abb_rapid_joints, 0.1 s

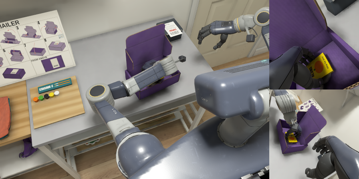R joints 69 75 -53 92 104 -83 -32, 486 -274 1016, 15 21 -97, 58 77 26, 58, tips 15 10 124, 21 83 125, 4 83 125, -12 84 122, -27 86 109. L joints 6 77 -87 84 39 -88 86, 532 -37 834, 0 0 -100, -99 -14 0, 60, tips 15 -11 125, 21 -86 126, 4 -87 125, -13 -81 122, -28 -82 109. Torso joints 478. Base. Camera -72 270 1715, 53 -17 -83, -34 -94 -2
T_ROB_R: MoveAbsJ [69.0,74.7,-53.2,92.3,103.7,-82.9,-32.2], vmax, fine, tool0;
T_ROB_R: g_MoveTo 57.9;
T_ROB_R: Set_thumb [15.0,10.4,124.0];
T_ROB_R: Set_index [21.1,83.3,125.1];
T_ROB_R: Set_middle [4.2,83.3,124.8];
T_ROB_R: Set_ring [-12.4,84.2,121.7];
T_ROB_R: Set_little [-27.3,85.5,109.0];
T_ROB_L: MoveAbsJ [6.0,76.9,-87.0,84.1,39.4,-88.5,85.7], vmax, fine, tool0;
T_ROB_L: g_MoveTo 60.0;
T_ROB_L: Set_thumb [15.3,-11.2,124.6];
T_ROB_L: Set_index [21.5,-85.9,125.6];
T_ROB_L: Set_middle [4.1,-86.5,125.0];
T_ROB_L: Set_ring [-12.8,-80.8,121.6];
T_ROB_L: Set_little [-27.6,-82.5,108.8];
Set_torso [477.9];
Set_base [0.0,0.0,0.0];

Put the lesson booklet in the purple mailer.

T_ROB_R: MoveAbsJ [68.9,74.7,-53.2,92.1,103.7,-82.9,-32.2], vmax, fine, tool0;
T_ROB_R: g_MoveTo 57.7;
T_ROB_R: Set_index [20.8,82.6,125.1];
T_ROB_R: Set_middle [4.2,83.2,124.8];
T_ROB_R: Set_ring [-12.3,84.2,121.8];
T_ROB_R: Set_little [-27.4,85.5,109.0];
T_ROB_L: MoveAbsJ [6.0,76.1,-87.5,83.8,38.7,-87.9,85.9], vmax, fine, tool0;
T_ROB_L: g_MoveTo 45.3;
T_ROB_L: Set_thumb [15.4,-23.3,123.7];
T_ROB_L: Set_index [21.2,-76.7,125.4];
T_ROB_L: Set_middle [4.1,-83.7,125.5];
T_ROB_L: Set_ring [-12.7,-79.4,121.5];
T_ROB_L: Set_little [-27.7,-82.5,108.8];
Set_base [-0.2,0.0,0.0];
